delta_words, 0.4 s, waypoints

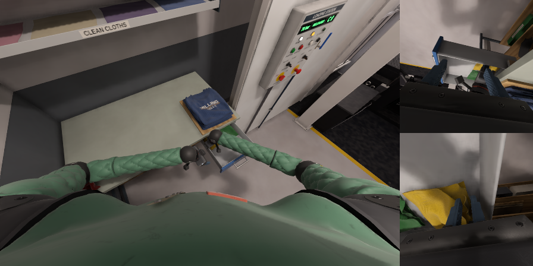R 78 943 467, -12 98 17, -79 1 -61, 20. L 29 808 315, 43 86 26, -53 0 85, 80. Base. Head 0 58. Camera 1665, 0 85 52, 100 0 0

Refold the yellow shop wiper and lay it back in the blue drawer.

R right 1 close 1 L right 0 tipaway 0 B500500500 E500499
